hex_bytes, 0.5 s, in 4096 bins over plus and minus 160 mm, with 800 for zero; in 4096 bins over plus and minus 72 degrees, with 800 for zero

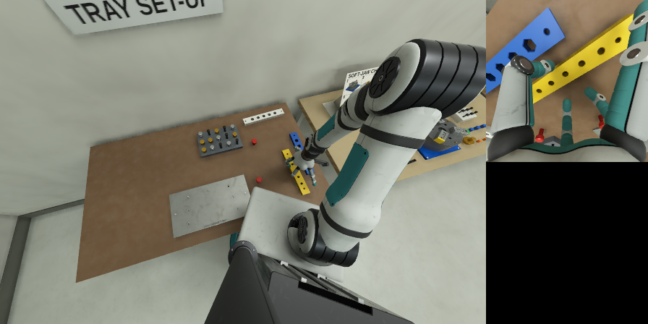R 294 811 330, 0 100 0, -95 0 -31, 70, tips 0 -45 147, 113 -37 129, 24 34 147, -25 34 147, -113 -37 129. Base. Head 18 66. Camera 876, 0 91 41, 100 0 0

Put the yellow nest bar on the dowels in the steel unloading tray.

7F67F39A8800800800925800818801800800800800800800800800800800800800800800800800800
